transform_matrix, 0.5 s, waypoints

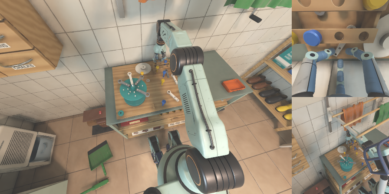R 678 -69 48, 6 0 -100, 52 85 3, 32, tips 0 -24 147, 20 12 147, -21 12 147. Base. Camera 53 194 596, 48 -12 -87, -25 -97 0
matrix: -0.851 0.522 0.062 0.678 0.523 0.852 -0.002 -0.069 -0.054 0.030 -0.998 0.048; gripper: 0.032; thumb: 0.000 -0.024 0.147; index: 0.020 0.012 0.147; middle: -0.021 0.012 0.147
base: 0.000 0.000 0.000

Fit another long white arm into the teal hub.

matrix: -0.852 0.523 0.013 0.674 0.523 0.852 0.001 -0.068 -0.011 0.008 -1.000 0.039; thumb: 0.000 -0.025 0.146
